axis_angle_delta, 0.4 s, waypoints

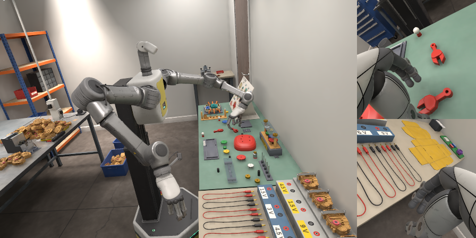R 250 -739 169, 0 0 -100, 43 -90 0, 22, tips 15 31 134, 26 70 136, 7 70 135, -11 43 71. L 586 186 48, -1 0 -100, 92 38 0, 58, tips 13 -14 134, 26 -88 135, 7 -88 135, -11 -43 71. Base. Camera 394 -1376 807, -13 91 -38, 99 8 -15

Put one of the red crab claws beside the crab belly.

right position: 0.0 0.0 0.0; gripper: 2.2; thumb: 0.0 0.0 0.0; index: 0.0 0.0 0.0; ring: 0.0 0.1 -0.1
left position: 0.0 0.1 -0.1; gripper: 5.9; thumb: -0.1 0.0 0.0; index: 0.0 0.0 0.0; middle: 0.0 0.0 0.0; ring: 0.0 0.0 -0.1
base: 0.0 0.0 0.0
